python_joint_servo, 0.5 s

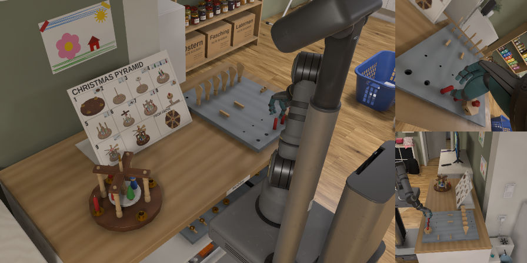R joints 61 23 -3 110 55 37 -95, 341 -348 93, 0 0 -100, 99 -17 0, 24, tips 13 21 105, 20 58 106, 6 57 105. Torso joints 584. Base. Camera -307 704 971, 56 -54 -63, -69 -72 1
arm.servo_j([1.057, 0.393, -0.046, 1.915, 0.962, 0.647, -1.665])
arm.gripper.move(0.024)
arm.move_thumb(0.013, 0.021, 0.105)
arm.move_index(0.020, 0.058, 0.106)
arm.move_middle(0.006, 0.057, 0.105)
torso.move(0.584)
base.move(0.000, 0.000, 0.000)

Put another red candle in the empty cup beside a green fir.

arm.servo_j([1.095, 0.486, 0.000, 1.925, 1.067, 0.579, -1.804])
